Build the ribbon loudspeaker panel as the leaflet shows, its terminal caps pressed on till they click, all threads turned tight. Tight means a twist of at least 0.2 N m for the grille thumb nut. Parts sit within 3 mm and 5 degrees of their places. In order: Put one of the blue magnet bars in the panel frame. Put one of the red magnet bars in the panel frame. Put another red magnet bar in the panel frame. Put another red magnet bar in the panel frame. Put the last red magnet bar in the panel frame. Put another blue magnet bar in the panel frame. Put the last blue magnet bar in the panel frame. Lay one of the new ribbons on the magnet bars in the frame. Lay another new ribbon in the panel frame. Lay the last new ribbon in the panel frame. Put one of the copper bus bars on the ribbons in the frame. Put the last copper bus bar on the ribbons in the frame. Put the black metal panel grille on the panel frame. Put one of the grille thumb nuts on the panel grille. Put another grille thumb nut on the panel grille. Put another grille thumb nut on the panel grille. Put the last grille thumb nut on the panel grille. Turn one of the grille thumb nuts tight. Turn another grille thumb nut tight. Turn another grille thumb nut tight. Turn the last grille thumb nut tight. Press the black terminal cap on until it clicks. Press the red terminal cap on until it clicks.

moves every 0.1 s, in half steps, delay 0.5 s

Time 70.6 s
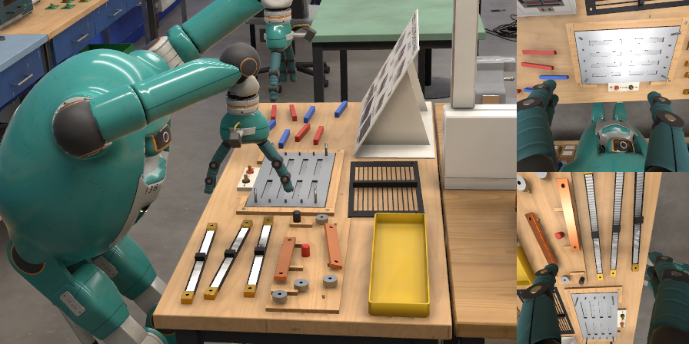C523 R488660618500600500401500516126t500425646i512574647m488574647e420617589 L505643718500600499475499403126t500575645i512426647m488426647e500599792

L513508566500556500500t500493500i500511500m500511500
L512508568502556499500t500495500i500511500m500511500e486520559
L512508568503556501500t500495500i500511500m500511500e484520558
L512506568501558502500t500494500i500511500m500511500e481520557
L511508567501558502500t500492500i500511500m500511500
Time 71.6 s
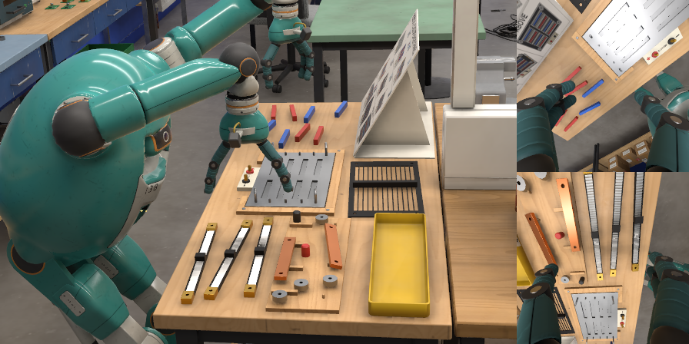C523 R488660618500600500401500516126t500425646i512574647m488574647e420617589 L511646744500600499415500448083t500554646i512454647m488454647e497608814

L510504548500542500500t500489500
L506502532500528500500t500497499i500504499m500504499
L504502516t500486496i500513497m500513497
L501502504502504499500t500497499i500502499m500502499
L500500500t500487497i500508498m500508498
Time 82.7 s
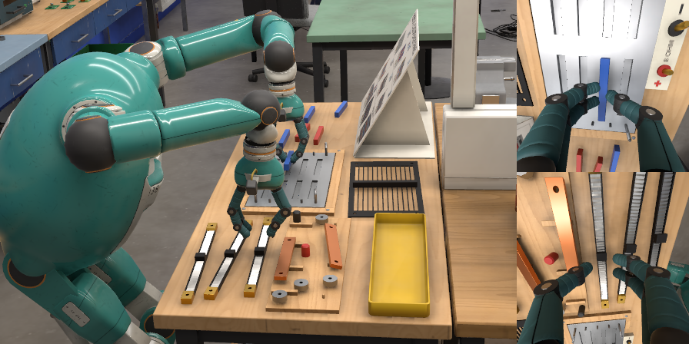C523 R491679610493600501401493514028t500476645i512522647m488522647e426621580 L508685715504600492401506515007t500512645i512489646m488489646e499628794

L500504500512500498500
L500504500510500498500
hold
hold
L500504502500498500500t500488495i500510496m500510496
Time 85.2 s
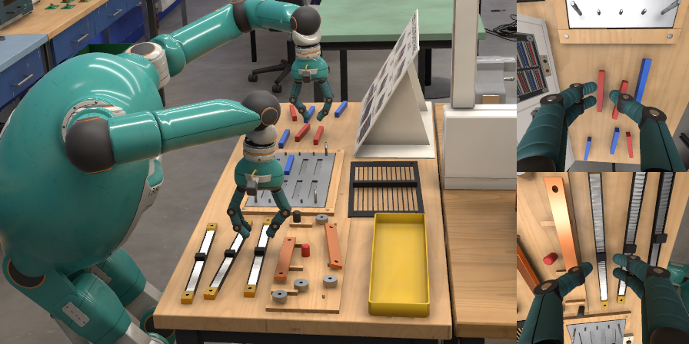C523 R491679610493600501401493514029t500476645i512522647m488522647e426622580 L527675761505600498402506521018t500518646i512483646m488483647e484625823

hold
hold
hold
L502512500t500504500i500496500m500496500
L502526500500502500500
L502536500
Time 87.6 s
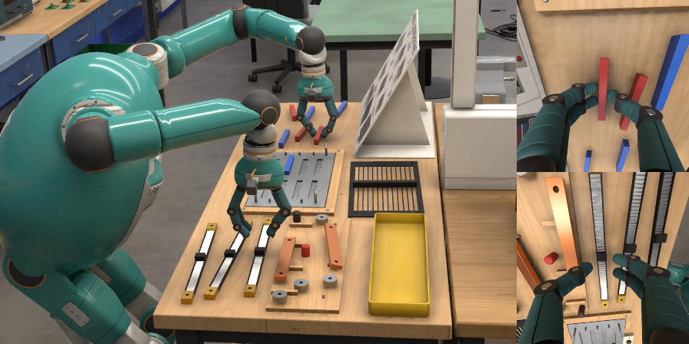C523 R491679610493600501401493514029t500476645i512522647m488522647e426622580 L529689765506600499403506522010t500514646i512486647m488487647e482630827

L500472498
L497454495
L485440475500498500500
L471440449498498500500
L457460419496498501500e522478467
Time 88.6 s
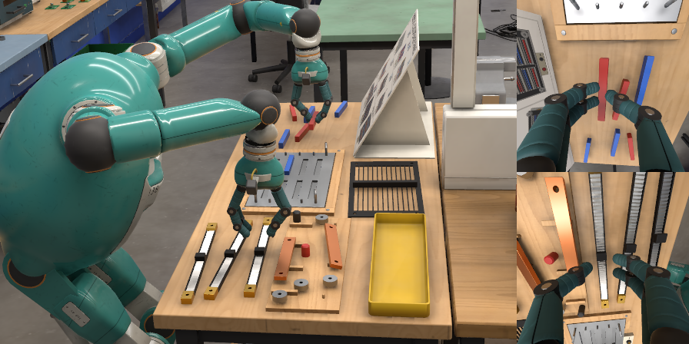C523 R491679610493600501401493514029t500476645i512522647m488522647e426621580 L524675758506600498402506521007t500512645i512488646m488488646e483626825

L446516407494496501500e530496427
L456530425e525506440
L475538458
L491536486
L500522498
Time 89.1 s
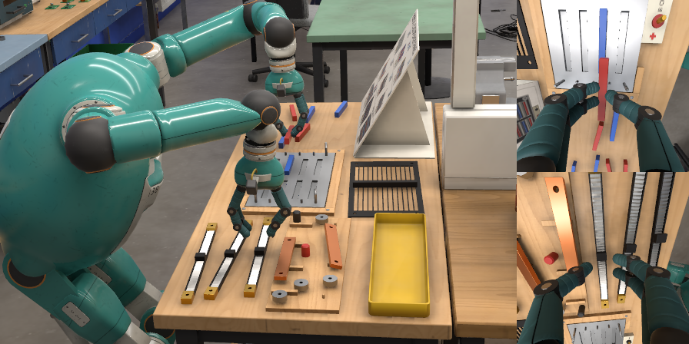C523 R491679610493600501401493514029t500476645i512522647m488522647e426622580 L508675729505600495402506517007t500512645i512488646m488488646e493623808

L500506500498500500500
hold
hold
hold
L500508502
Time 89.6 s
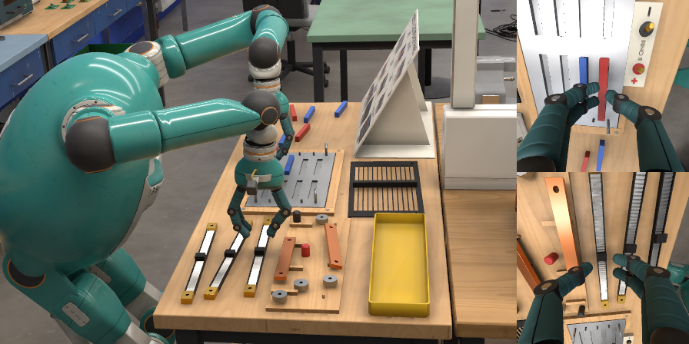C523 R491679610493600501401493514029t500476645i512522647m488522647e426622580 L499683716504600493401505515007t500512645i512488646m488488646e498625795

L498514502498500498500
L498516502
L498514502
L500508502502500500500t500483492i500514494
L501502504504500499500
L500502502508500498500
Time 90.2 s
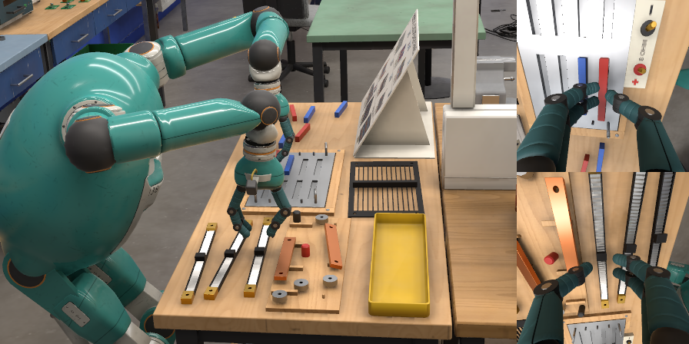C523 R491679610493600501401493514029t500476645i512522647m488522647e426621580 L499684716505600492401506515007t500512645i512488646m488488646e499626796

L500506500512500498500
L500506498510500498500
hold
hold
Lt500487495i500511496m500511496
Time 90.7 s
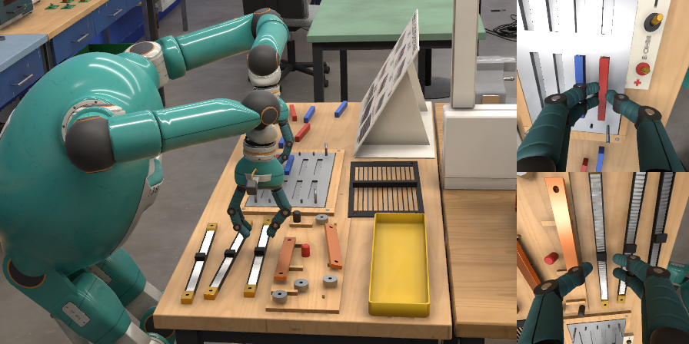C523 R491679610493600501401493514029t500476645i512522647m488522647e426622580 L499687716505600493401507515007t500512645i512488646m488488646e499627796

Lt500496499i500504499m500504499
Lt500501500i500499500m500499500
L500500502t500502500i500498500m500498500
L500482502t500504500i500497500m500497500
L501460506
L509442527500504500500t500503500
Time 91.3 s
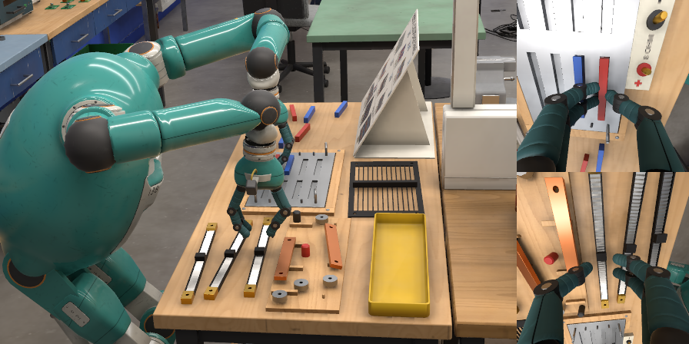C523 R491679610493600501401493514029t500476645i512522647m488522647e426621580 L499687716507600498401507516007t500512645i512488646m488488646e500626792

L517440556500506502500t500502500
L527460584500508502500e465482580
L534484605500510500500t500501500
L536496615500510500500
L536500615502510502500
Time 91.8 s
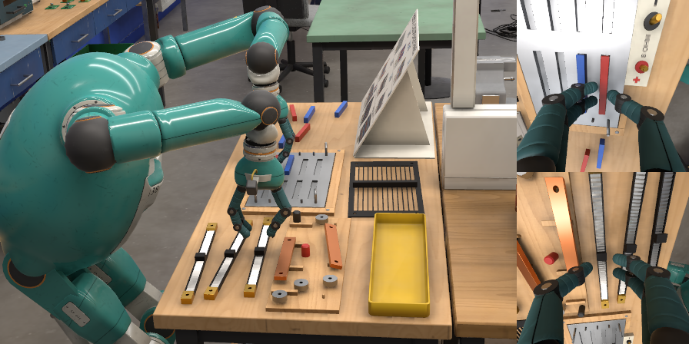C523 R491679610493600501401493514029t500476645i512522647m488522647e426622580 L500683717507600498401507516014t500515645i512484647m488485647e499624793

L538500615502512502500
L537498613502512502500
L534502607500510502500e441502561
L532508596500508500500e448500547
L520520559502506500500
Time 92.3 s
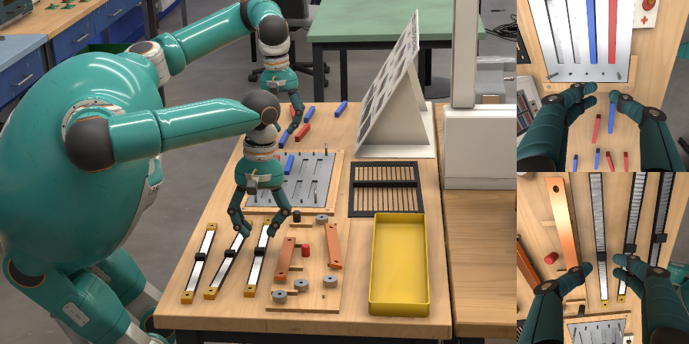C523 R491679610493600501401493514029t500476645i512522647m488522647e426621580 L507674740506600497403507523017t500517645i512484647m488484647e489622815

L507526523
L503520504
hold
hold
hold
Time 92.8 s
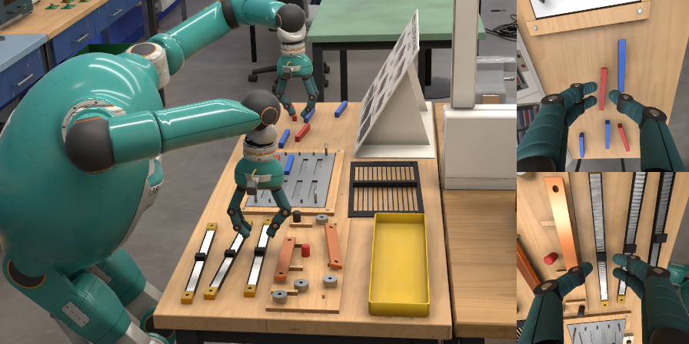C523 R491679610493600501401493514029t500476645i512522647m488522647e426622580 L517675769505600497406506533017t500518645i512484647m488484647e474624833

hold
L500514500t500504500i500496499m500496499
L502528500
L502536502i500496500m500496500
L502536502
L500532500
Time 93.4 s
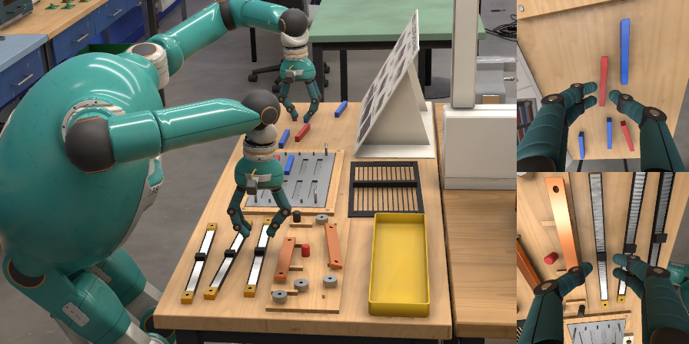C523 R491679610493600501401493514029t500476645i512522647m488522647e426622580 L519679772505600498406505534017t500518645i512484647m488484647e473625835

L500524500
L500512500
L500504500
hold
hold
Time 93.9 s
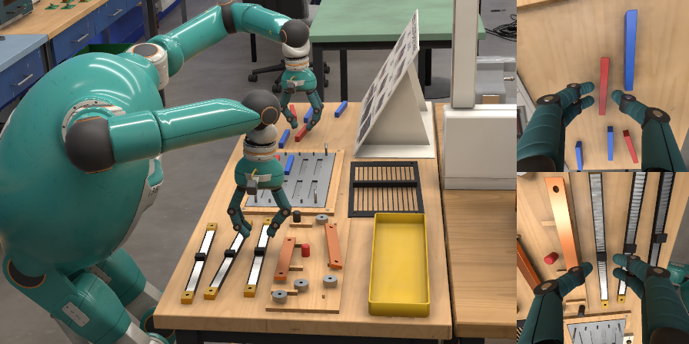C523 R491679610493600501401493514029t500476645i512522647m488522647e426622580 L519686772505600498406505534025t500521645i512480647m488480647e473628835

Lt500495500i500505500m500505500
hold
Lt500495500i500505500m500506500
Lt500495500i500505500m500506500
Lt500495500i500505500m500506500
Lt500495500i500505500m500506500
Lt500500499i500506500m500501500
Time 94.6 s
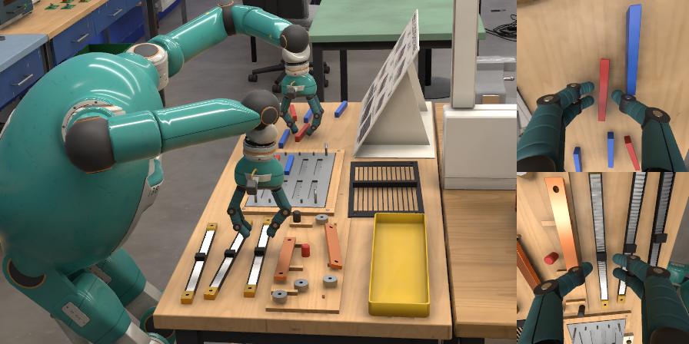C523 R491679610493600501401493514029t500476645i512522647m488522647e426622580 L519689772505600498406505534023t500520645i512480647m488480647e474629835

Lt500496498i500503498m500504498
L500498500t500488495i500508496m500509496
L500492500t500481492i500511494m500513494
L500472498t500481491i500513494m500514494
L501454494
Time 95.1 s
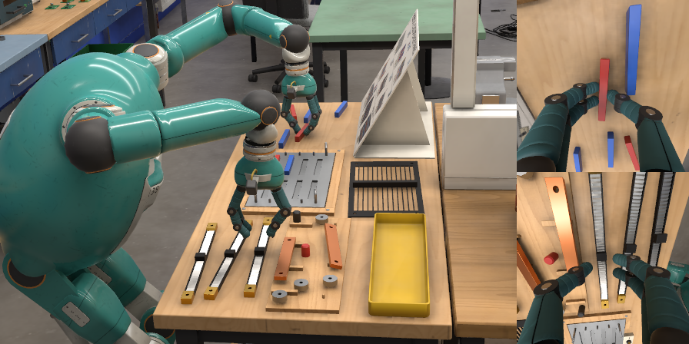C523 R491679610493600501401493514029t500476645i512522647m488522647e426622580 L519689772505600498406505534009t500514646i512487647m488488648e474629835

L500440469498496500500
L498438439498494500500m500515494e533474463
L499458406498492500500
L499484384496490501500
L497500376496488501500
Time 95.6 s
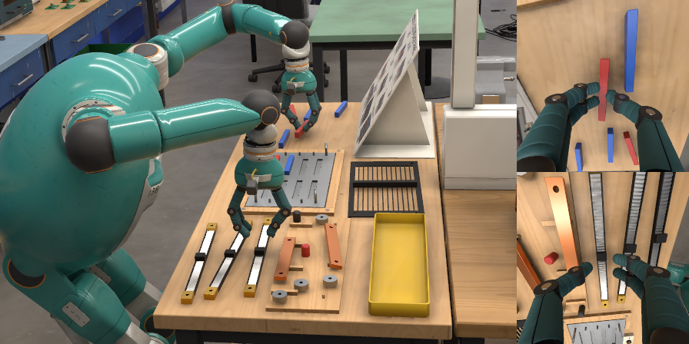C523 R491679610493600501401493514029t500476645i512522647m488522647e426622580 L519685772505600498406505534007t500512645i512489646m488489647e473628835

L495500374496488499500e559494410
L495498374496488499500
L496502378496488501500
L498516388494490501500
L498530409496492501500
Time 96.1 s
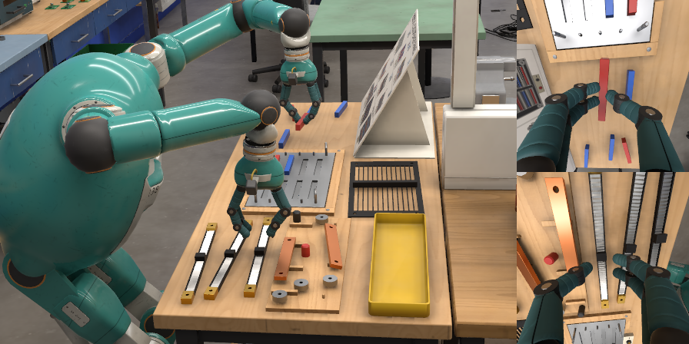C523 R491679610493600501401493514029t500476645i512522647m488522647e426622580 L518675750504600496404505527006t500512645i512489646m488489647e484624823

L498538447
L498536482498498498500
L500522498
L500508502
hold
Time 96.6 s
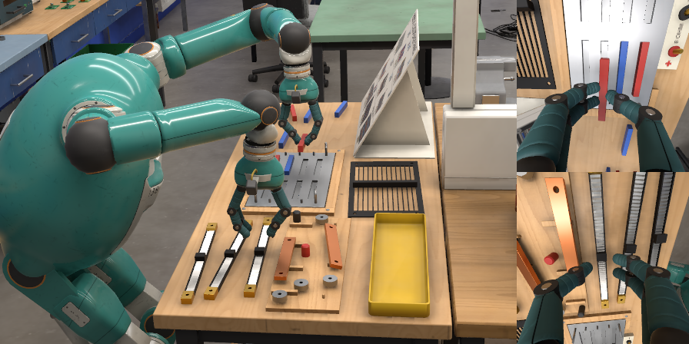C523 R491679610493600501401493514029t500476645i512522647m488522647e426622580 L517677718504600493401505516006t500512645i512489646m488489647e498624797

hold
hold
L500506500502502500500
L500514500502504500500
L500518500502502500500
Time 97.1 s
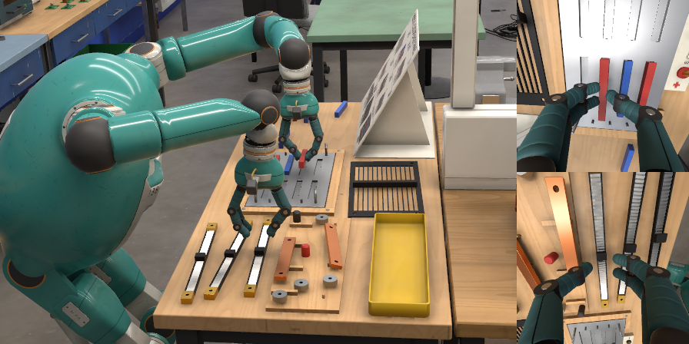C523 R491679611493600501401493514029t500476645i512522647m488522647e426622580 L516683713505600492401506515006t500512645i512489646m488489647e500628791

L500514500e500500500
L500508502502500500500
L501502504504500499500
L500504502508500498500
L500504498512500498500
L500504498
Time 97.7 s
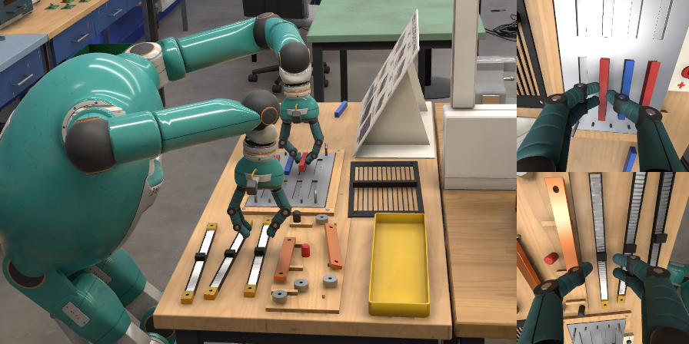C523 R491679610493600501401493514029t500476645i512522647m488522647e426622580 L516686713505600493401506516006t500512645i512489646m488489647e500629791

L500502500504500499500
hold
hold
Lt500487494i500510496m500512495
Lt500496499i500504499m500504499
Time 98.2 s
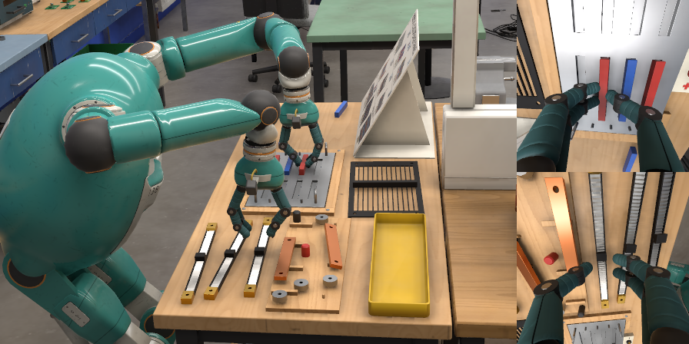C523 R491679610493600501401493514029t500476645i512522647m488522647e426622580 L516687713506600499402506517006t500512645i512489646m488489647e501628788

Lt500501500i500499500m500499500
L500500502t500502500i500498500m500498500
L500482502t500504500i500497500m500497500
L499458506
L494440530m500496500
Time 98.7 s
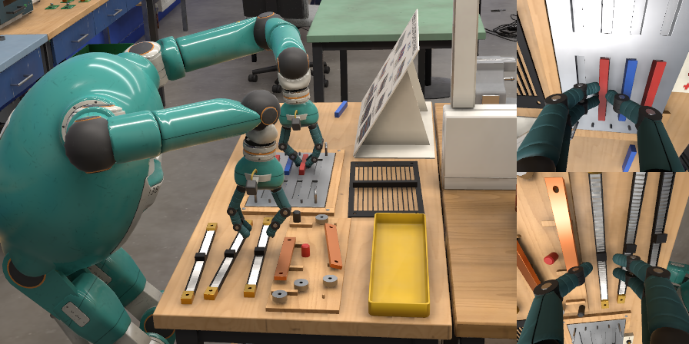C523 R491679610493600501401493514029t500476645i512522647m488522647e426622580 L516687713506600500402506517007t500512645i512488646m488489647e501628787

L490440559500498500500t500501500i500499500m500498499
L484462591t500501500
L480486612498496502500t500501500e457492609
L480498622i500499500e445496613
L480500622500496502500e435498611
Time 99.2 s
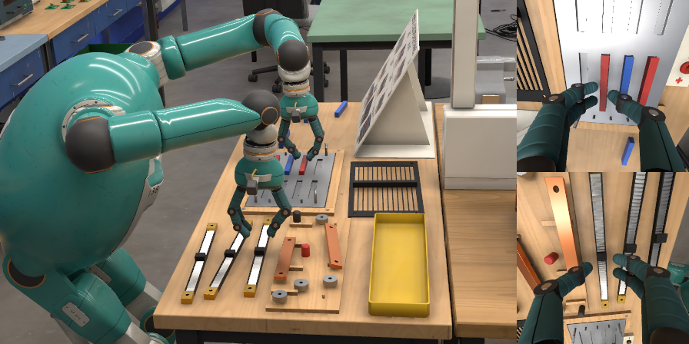C523 R491679610493600501401493514029t500476645i512522647m488522647e426622580 L516681715506600501402506517014t500516645i512485647m488485647e500626788

L480500622500496502500e427502603
L479498620500496502500e417500596
L478498623500496500500
L478498621500496500500
L479500620500496502500
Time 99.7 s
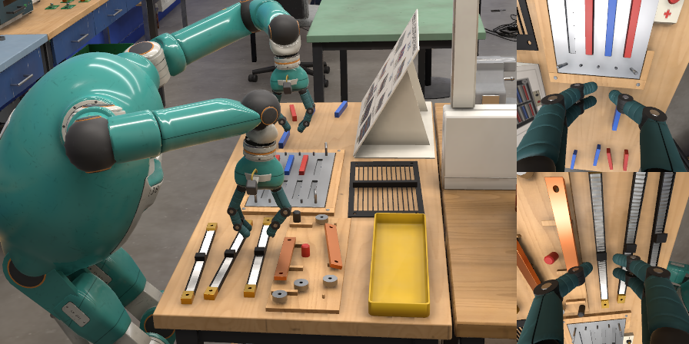C523 R491679611493600501401493514029t500476645i512522647m488522647e426622580 L512674742506600500401506514017t500517645i512484647m488483647e491622812

L481498620500496502500
L480498622500496502500
L479500620500496500500
L480504614500496500500
L482508602
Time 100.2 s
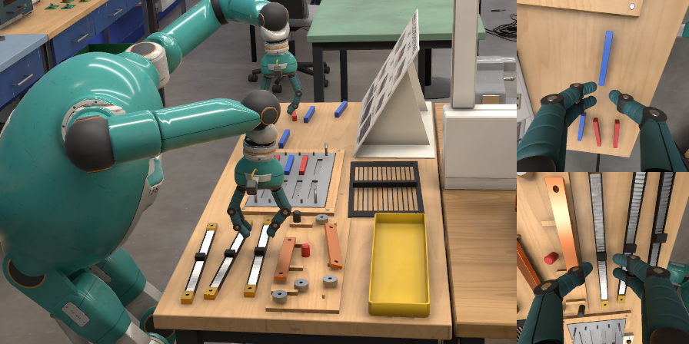C523 R491679610493600501401493514029t500476645i512522647m488522647e426621580 L507674776506600499401506510017t500517645i512483647m488483647e467622838

L488520564
L495528527
L499520506e500508502
L500508500502498500500
L502500500
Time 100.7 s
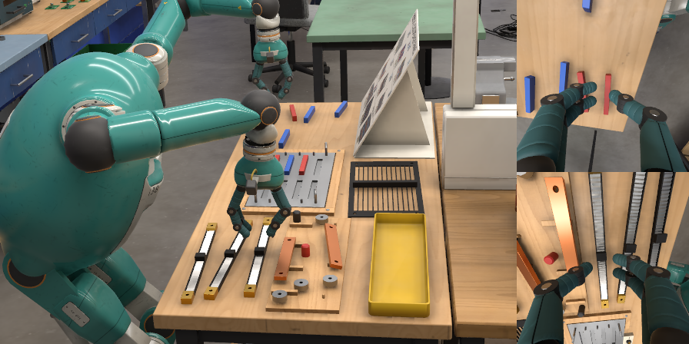C523 R491679610493600501401493514029t500476645i512522647m488522647e426621580 L502674808506600499400506507017t500517645i512483647m488483647e439620850

hold
hold
hold
L500514502t500504500i500496500m500496500
L502528502
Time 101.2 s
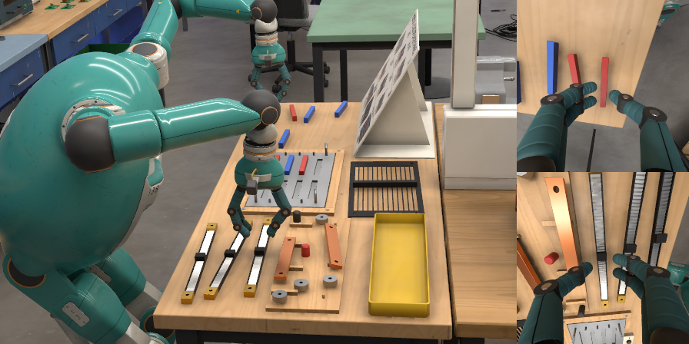C523 R491679610493600501401493514029t500476645i512522647m488522647e426621580 L501679814506600500400506506017t500517645i512483647m488483647e432620851

L500534502
L500536502
L500530502
L500524500
L500512498
L500504500
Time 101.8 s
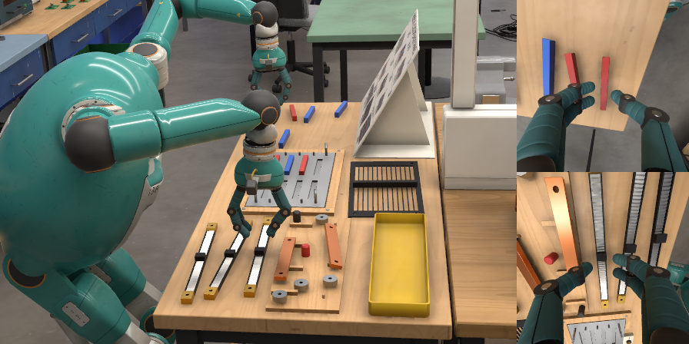C523 R491679610493600501401493514029t500476645i512522647m488522647e426621580 L502682814506600500400506506023t500521645i512480647m488480647e433620851

hold
hold
Lt500496500i500505500m500504500
Li500506500m500505500
Lt500496500i500506499m500505500
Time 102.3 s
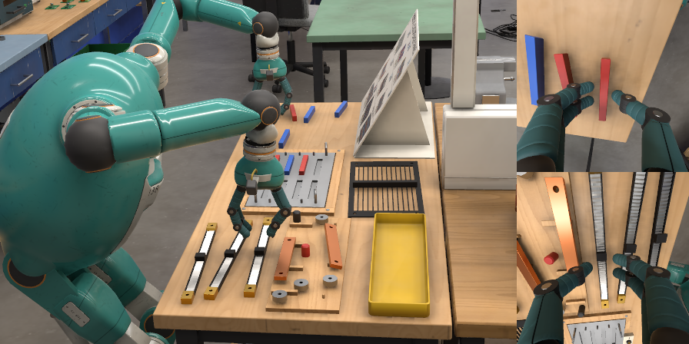C523 R491679610493600501401493514029t500476645i512522647m488522647e426621580 L502689814506600500400506506025t500521645i512479647m488479647e433621851

Lt500496500i500506499m500505500
Lt500496500i500506500m500505500
Lt500496500m500505500
Lt500501500i500505500m500505500
Lt500501500i500500499m500505500
L500498500t500495498i500504498m500503498
L500492500t500487495i500508497m500506497
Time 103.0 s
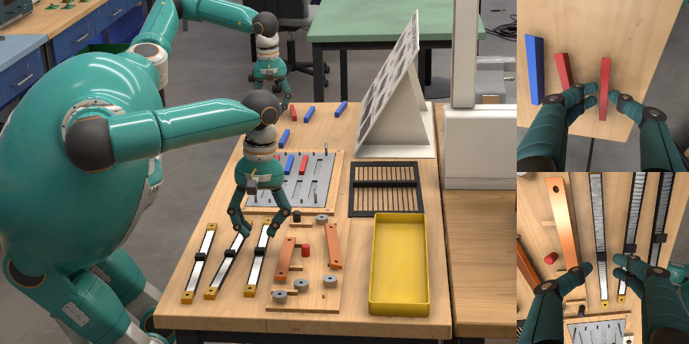C523 R491679610493600501401493514029t500476645i512522647m488522647e426621580 L502689815506600500400506506014t500517645i512486646m488485647e433621851

L500472498t500481492i500513495m500510495
L498452492t500481491i500514494m500512494
L500440467t500482492m500513494
L499440437498502500500t500483492
L497462405
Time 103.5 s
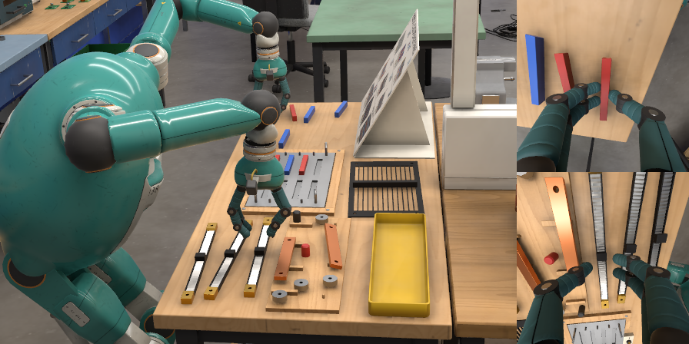C523 R491679610493600501401493514029t500476645i512522647m488522647e426621580 L502688815506600500400506506010t500516646i512489646m488490647e433621851

L495486383498502502500
L495498374498502502500
L497500372498504500500
L497500372e608504450
L495500373498502500500e606496438
